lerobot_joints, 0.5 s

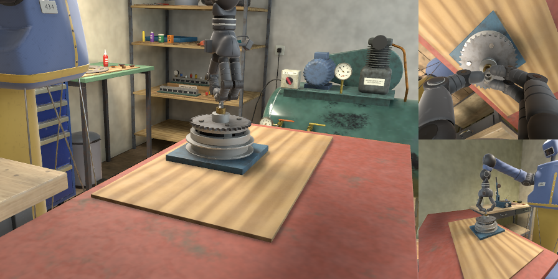R joints 119 33 -128 101 -65 19 -154, 795 -231 167, 0 0 -100, 62 -79 0, 10, tips 0 -20 159, 15 12 161, -15 13 160. Torso joints 716. Camera 1045 -1259 374, -25 92 -29, 96 27 3
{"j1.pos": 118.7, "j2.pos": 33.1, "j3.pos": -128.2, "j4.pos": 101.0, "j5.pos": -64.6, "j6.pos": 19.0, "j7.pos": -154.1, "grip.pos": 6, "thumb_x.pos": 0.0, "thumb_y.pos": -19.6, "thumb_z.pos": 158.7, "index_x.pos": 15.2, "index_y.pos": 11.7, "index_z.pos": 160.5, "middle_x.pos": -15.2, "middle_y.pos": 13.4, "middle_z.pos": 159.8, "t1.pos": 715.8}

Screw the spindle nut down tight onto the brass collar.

{"j1.pos": 117.8, "j2.pos": 33.2, "j3.pos": -128.3, "j4.pos": 100.9, "j5.pos": -64.1, "j6.pos": 18.1, "j7.pos": -154.0, "grip.pos": 0, "thumb_x.pos": 0.0, "thumb_y.pos": -16.4, "thumb_z.pos": 157.3, "index_x.pos": 15.2, "index_y.pos": 8.6, "index_z.pos": 159.6, "middle_x.pos": -15.2, "middle_y.pos": 10.4, "middle_z.pos": 158.1, "t1.pos": 715.9}
